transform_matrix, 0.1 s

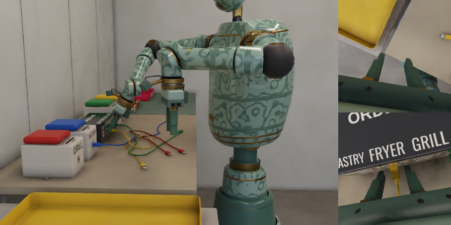R 541 -241 57, 48 -13 -87, -27 -96 0, 42. L 394 378 184, 1 0 -100, -1 -100 0, 42. Base. Camera 631 1486 443, -20 -96 -18, -98 20 0
right matrix: 0.836 -0.273 0.476 0.541 -0.239 -0.962 -0.132 -0.241 0.494 -0.004 -0.869 0.057; gripper: 0.042
left matrix: 1.000 -0.007 0.006 0.394 -0.007 -1.000 -0.001 0.378 0.006 0.001 -1.000 0.184; gripper: 0.042
base: 0.000 0.000 0.000

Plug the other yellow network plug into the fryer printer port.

right matrix: 0.836 -0.274 0.476 0.531 -0.240 -0.962 -0.132 -0.238 0.494 -0.004 -0.869 0.078
